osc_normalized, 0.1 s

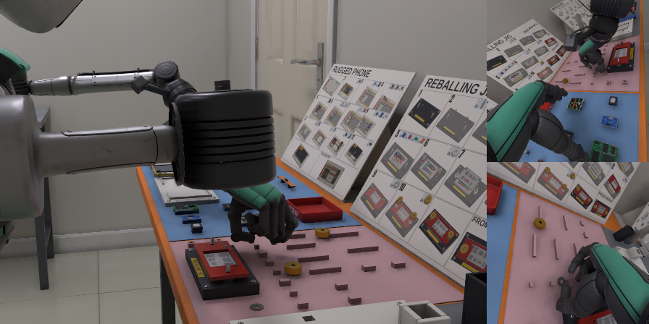R 517 91 13, 4 -2 -100, 86 -50 4, 12, tips 17 28 106, 17 67 108, 6 43 74, -10 40 66, -21 39 60. L 478 321 89, 0 -30 -96, -63 75 -23, 96, tips 15 12 123, 21 -106 124, 4 -106 125, -13 -107 122, -28 -104 102. Base. Camera 276 -734 335, 24 95 -21, 97 -25 0

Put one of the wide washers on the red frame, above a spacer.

[0.001, 0.000, -0.003, 0.000, 0.000, 0.000, 0.69, 0.000, 0.014, 0.004, 0.000, 0.000, 0.000, -0.006, 0.000, -0.001, -0.006, 0.000, 0.000, 0.004, -0.007, 0.003, 0.000, 0.000, 0.000, 0.000, 0.000, 0.000, -1.00, 0.000, 0.000, 0.000, 0.000, 0.000, 0.000, 0.000, 0.000, 0.000, 0.000, 0.000, 0.000, 0.000, 0.000, 0.000, 0.000, 0.000, 0.000]
